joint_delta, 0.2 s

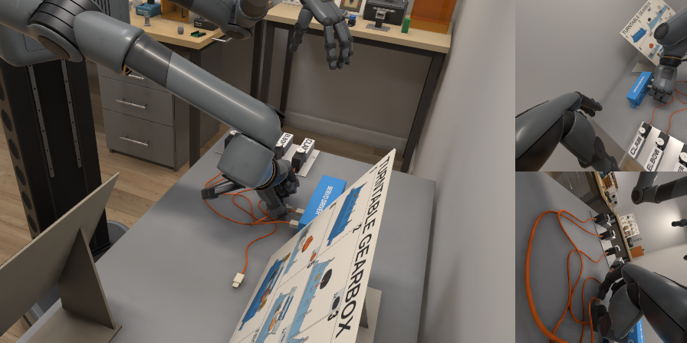R joints 92 0 -126 27 -165 -56 -133, 621 154 8, 32 37 -87, -64 77 9, 1, tips 17 32 107, 25 56 109, 6 44 72, -13 40 64. L joints 8 57 14 133 56 -97 30, 492 355 245, 0 0 -100, -100 0 0, 96, tips 17 13 122, 29 -106 123, 6 -107 125, -18 -107 121. Torso joints 617. Base. Camera 1064 -431 564, -56 62 -55, 71 70 8

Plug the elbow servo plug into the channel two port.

R500499500499500499500499t504521489i498481486m500500497r500500497
